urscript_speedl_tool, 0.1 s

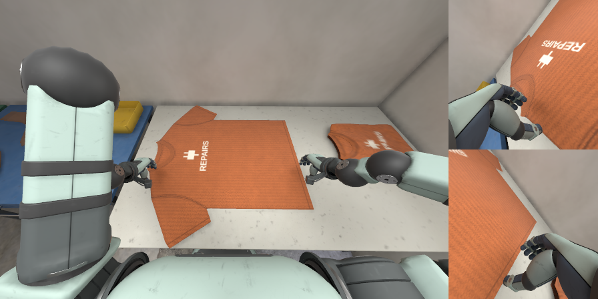R 310 513 270, 0 100 0, 1 0 100, 54, tips 13 7 105, 17 75 106, 4 72 105, -10 72 102. L -290 537 270, 0 100 0, -2 0 -100, 49, tips 13 -10 105, 17 -71 105, 4 -73 105, -10 -73 102. Base. Head 0 54. Camera 608, 0 81 59, 100 0 0

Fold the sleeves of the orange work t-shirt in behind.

speedl(in_tool([-0.027, -0.012, 0.117, 0.00, 0.00, 0.00]), a=5) # right
rq_move(87) # right
set_thumb([0.000, 0.033, 0.001]) # right
set_index([0.000, -0.054, 0.001]) # right
set_middle([0.000, -0.018, 0.000]) # right
set_ring([0.000, -0.014, 0.000]) # right
speedl(in_tool([-0.004, -0.005, 0.069, 0.00, 0.00, 0.00]), a=5) # left
rq_move(114) # left
set_thumb([0.001, -0.092, -0.009]) # left
set_index([0.000, 0.053, 0.000]) # left
set_middle([0.000, 0.031, 0.000]) # left
set_ring([0.000, 0.014, 0.000]) # left
set_base([0.000, 0.000, 0.00])
set_head([0.00, 0.00])
